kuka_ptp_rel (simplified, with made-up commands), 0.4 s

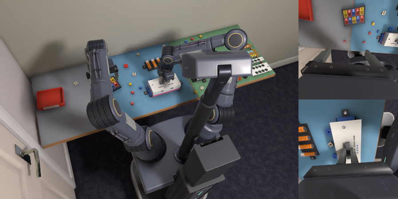R joints 4 35 42 111 -45 63 -27, 381 -63 71, 0 -1 -100, -100 0 0, 13. L joints -22 0 -15 99 -20 83 9, 370 268 237, 0 0 -100, 0 -100 0, 110. Torso joints 430. Base. Camera -326 335 1202, 47 -21 -86, -35 -94 4

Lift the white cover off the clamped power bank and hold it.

R: PTP_REL {A1 0.83, A2 -4.38, A3 4.52, A4 -4.02, A5 5.08, A6 7.36, A7 -3.21}
R: GRIP(0.4)
L: PTP_REL {A1 -0.40, A2 0.41, A3 0.44, A4 0.43, A5 0.14, A6 -0.43, A7 -0.70}
L: GRIP(70.0)
